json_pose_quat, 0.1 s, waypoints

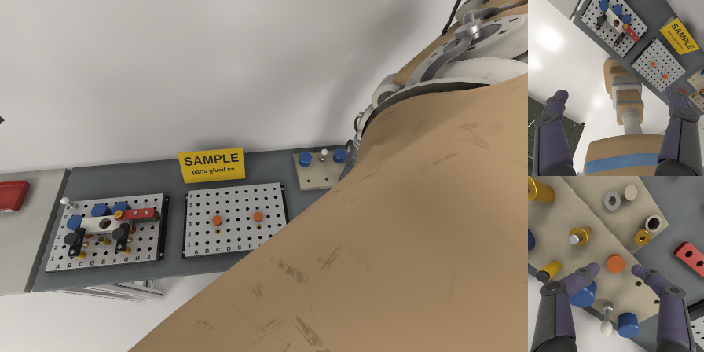R 120 -526 49, 0 0 -100, -4 100 0, 42, tips 0 -30 146, 0 29 146. L 402 77 527, 0 0 -100, 0 -100 0, 126, tips 0 75 146, 0 -74 147. Base. Head -49 60. Camera 58 -54 722, 33 -37 -87, -75 -66 0
{"right": {"position": [0.120, -0.526, 0.049], "rotation": [0.001, 0.020, -1.000, 0.000], "gripper": 0.042, "thumb": [0.000, -0.030, 0.146], "index": [0.000, 0.029, 0.146]}, "left": {"position": [0.402, 0.077, 0.527], "rotation": [0.001, -1.000, 0.000, 0.001], "gripper": 0.126, "thumb": [0.000, 0.075, 0.146], "index": [0.000, -0.074, 0.147]}, "base": [0.000, 0.000, 0.000], "head": [-0.852, 1.049]}

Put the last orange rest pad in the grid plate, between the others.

{"right": {"position": [0.120, -0.526, 0.035], "rotation": [-0.001, 0.019, -1.000, 0.001], "gripper": 0.043}, "left": {"position": [0.402, 0.076, 0.527]}, "base": [0.000, 0.000, 0.001], "head": [-0.848, 1.047]}
